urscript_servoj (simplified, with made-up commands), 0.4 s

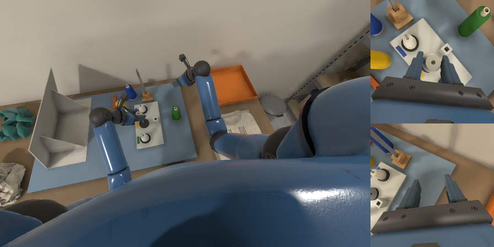R joints -1 16 104 21 -86 153, 623 -119 174, 53 35 -77, 55 -84 0, 54. L joints 1 0 120 29 -96 135, 486 128 139, 36 -48 -80, -80 -60 0, 40. Torso joints 666. Base. Camera 79 0 792, 41 -12 -90, -27 -96 1
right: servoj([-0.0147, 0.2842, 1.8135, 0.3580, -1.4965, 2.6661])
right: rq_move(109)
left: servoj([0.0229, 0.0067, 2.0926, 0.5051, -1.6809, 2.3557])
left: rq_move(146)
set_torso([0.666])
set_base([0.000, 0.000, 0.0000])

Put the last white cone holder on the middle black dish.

left: servoj([0.0261, 0.0034, 2.0826, 0.5035, -1.6700, 2.3468])
left: rq_move(162)
set_base([0.000, 0.000, 0.0001])
